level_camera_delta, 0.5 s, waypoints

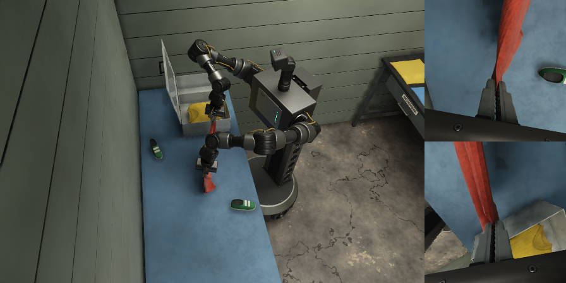R 8 1486 1280, -11 99 1, -99 -11 12, 3. L -36 1486 900, -11 99 2, 99 11 -12, 4. Base. Camera 1772, 0 80 60, 100 0 0

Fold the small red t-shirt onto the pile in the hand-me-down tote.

R463535504501500508501 L462535505501500508499 B500500500
